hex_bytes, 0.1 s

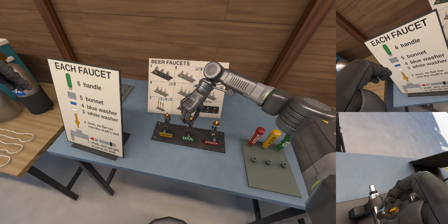R 106 490 430, 0 100 -1, -82 0 -57, 24, tips 15 27 124, 24 66 126, 6 66 125, -10 40 66, -21 39 59. L -322 197 219, 0 100 0, 16 0 -99, 96, tips 15 12 123, 21 -106 124, 4 -106 125, -13 -107 122, -28 -104 102. Base. Head -9 45. Camera 620, 0 72 70, 100 0 0

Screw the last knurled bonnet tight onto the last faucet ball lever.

80D7FD8067FE80BA84F148118AA7A77F37AB7DF7FB7AD7DA8007FF7EC8058077F280B8067FC800800800000800800800800800800800800800800800800800800800800800800800800
